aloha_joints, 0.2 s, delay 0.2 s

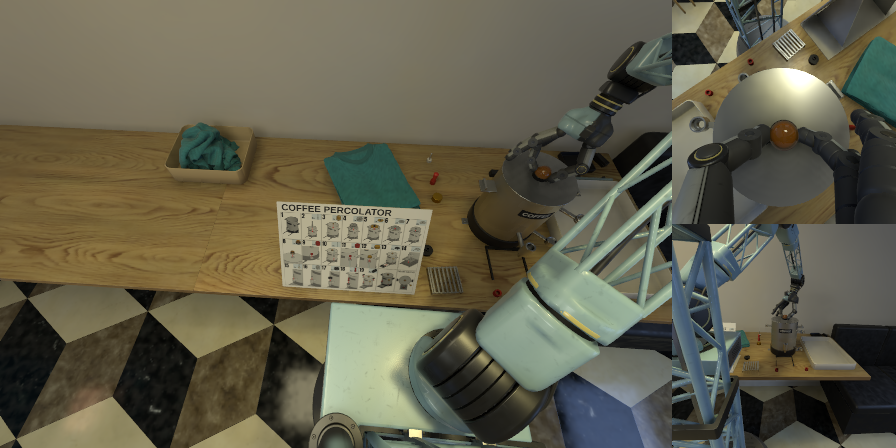R joints 45 42 18 87 -6 78 -78, 603 -329 287, -31 28 -91, 62 78 3, 31, tips 0 -28 174, 30 95 176, 0 26 176, -30 100 174. Torso joints 570. Base. Camera 5 210 925, 51 4 -86, 8 -100 0
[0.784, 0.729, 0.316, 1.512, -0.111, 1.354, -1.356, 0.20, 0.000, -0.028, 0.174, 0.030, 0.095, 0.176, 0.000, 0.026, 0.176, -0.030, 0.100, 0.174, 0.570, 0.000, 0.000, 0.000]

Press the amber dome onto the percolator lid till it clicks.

[0.785, 0.724, 0.317, 1.509, -0.108, 1.368, -1.358, 0.11, 0.000, 0.010, 0.156, 0.030, 0.095, 0.176, 0.000, -0.029, 0.142, -0.030, 0.096, 0.175, 0.570, 0.000, 0.000, 0.000]
